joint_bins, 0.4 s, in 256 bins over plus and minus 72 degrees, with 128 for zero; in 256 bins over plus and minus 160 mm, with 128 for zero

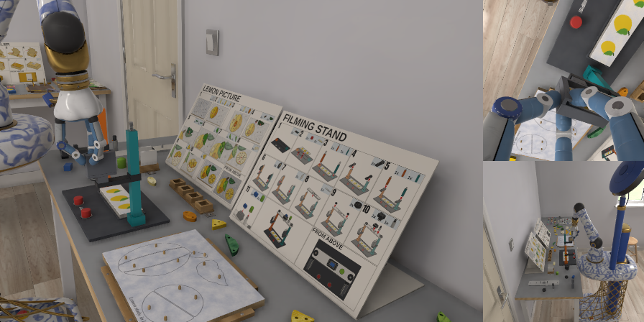R joints 38 31 -40 108 33 51 -92, 240 -405 189, 9 1 -100, 99 -5 9, 10, tips 0 -11 145, 12 7 146, -12 7 145. Torso joints 589. Base. Camera 79 -1246 476, 51 79 -33, 85 -53 4

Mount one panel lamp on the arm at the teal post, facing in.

128 128 128 128 128 128 128 32 128 112 135 150 139 141 108 138 139 128 128 128 128
